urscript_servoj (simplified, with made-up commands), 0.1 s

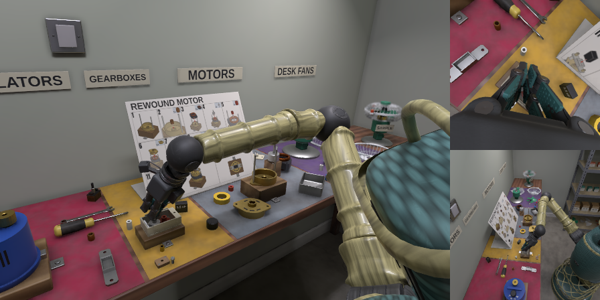R joints 146 51 58 124 -85 -71 68, 664 -200 90, 54 0 -84, 0 -100 0, 6. Torso joints 413. Camera 175 270 518, 45 -82 -35, -87 -49 2
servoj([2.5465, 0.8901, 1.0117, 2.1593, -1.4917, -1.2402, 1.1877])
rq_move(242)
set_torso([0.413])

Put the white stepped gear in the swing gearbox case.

servoj([2.5455, 0.8889, 1.0117, 2.1581, -1.4919, -1.2389, 1.1881])
rq_move(212)
